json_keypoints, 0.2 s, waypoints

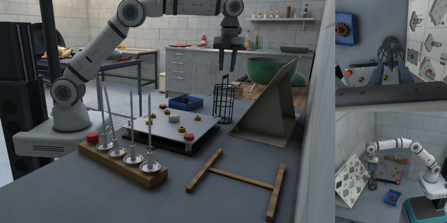R 698 62 212, -1 0 -100, 91 -41 -1, 34. Base. Camera 565 -950 356, -9 94 -31, 99 10 1
{"arm": {"points": [698.8, 61.9, 332.5, 673.2, 72.8, 212.7, 722.2, 51.0, 212.3]}, "base": [0.0, 0.0, 0.000]}

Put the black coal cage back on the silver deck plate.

{"arm": {"points": [698.8, 62.0, 329.2, 673.3, 72.8, 209.4, 722.4, 51.1, 209.1]}}
